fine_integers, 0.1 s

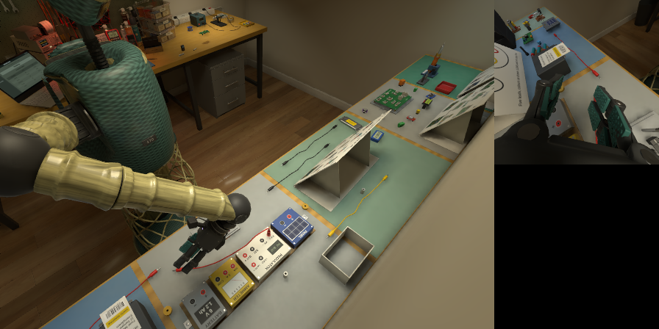R 638 -182 143, -28 -72 -64, -62 64 -45, 56. Base. Camera 1012 -270 893, -49 48 -73, 73 68 -3
63774,-18155,14271,7008,-23523,9076,5618,0,0,0

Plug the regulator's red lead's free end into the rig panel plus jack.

61487,-17281,13948,7721,-22041,8423,5618,-1,1,-2
